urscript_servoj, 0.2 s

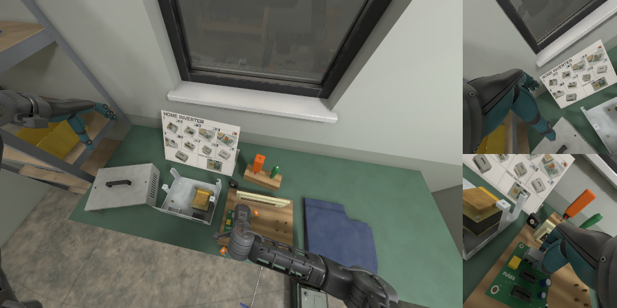R joints 29 26 -82 116 -4 -89 83, 347 5 86, -1 0 -100, 100 1 -1, 6, tips 15 32 124, 15 62 125, 7 44 63, -10 42 56. L joints 4 66 28 120 70 -94 17, 446 458 462, 0 0 -100, -100 0 0, 96, tips 15 12 123, 21 -106 124, 4 -106 125, -13 -107 122. Torso joints 478. Base. Head 11 59. Camera 227 13 827, 51 10 -86, 20 -98 0
servoj([0.5037, 0.4459, -1.4363, 2.0176, -0.0767, -1.5470, 1.4421]) # right
rq_move(239) # right
set_thumb([0.015, 0.032, 0.124]) # right
set_index([0.015, 0.062, 0.125]) # right
set_middle([0.007, 0.044, 0.063]) # right
set_ring([-0.010, 0.042, 0.056]) # right
servoj([0.0744, 1.1600, 0.4925, 2.0999, 1.2162, -1.6436, 0.3049]) # left
rq_move(0) # left
set_thumb([0.015, 0.012, 0.123]) # left
set_index([0.021, -0.106, 0.124]) # left
set_middle([0.004, -0.106, 0.125]) # left
set_ring([-0.013, -0.107, 0.122]) # left
set_torso([0.478])
set_base([0.000, 0.000, 0.0000])
set_head([0.1994, 1.0277])

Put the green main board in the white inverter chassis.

servoj([0.5269, 0.4467, -1.4094, 2.0877, -0.0411, -1.6176, 1.4149]) # right
rq_move(255) # right
set_thumb([0.020, 0.071, 0.104]) # right
set_index([0.023, 0.026, 0.105]) # right
set_middle([0.006, 0.044, 0.063]) # right
set_ring([-0.010, 0.041, 0.057]) # right
servoj([0.0768, 1.1625, 0.4899, 2.0984, 1.2175, -1.6423, 0.3058]) # left
set_head([0.2004, 1.0279])
